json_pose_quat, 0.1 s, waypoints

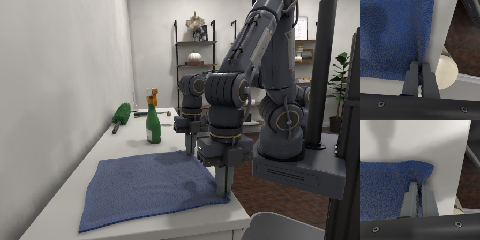R 293 396 815, 4 4 -100, -61 -79 -6, 5. L 97 551 815, 1 1 -100, -62 -78 -1, 4. Camera -80 934 1072, 59 -77 -22, -80 -60 -4
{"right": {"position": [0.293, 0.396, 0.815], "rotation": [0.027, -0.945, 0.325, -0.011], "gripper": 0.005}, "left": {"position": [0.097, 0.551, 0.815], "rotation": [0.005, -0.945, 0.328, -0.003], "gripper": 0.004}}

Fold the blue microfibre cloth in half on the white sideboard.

{"right": {"position": [0.293, 0.396, 0.811], "rotation": [0.024, -0.944, 0.329, -0.012], "gripper": 0.000}, "left": {"position": [0.096, 0.550, 0.813], "rotation": [0.001, -0.945, 0.327, -0.002], "gripper": 0.000}}
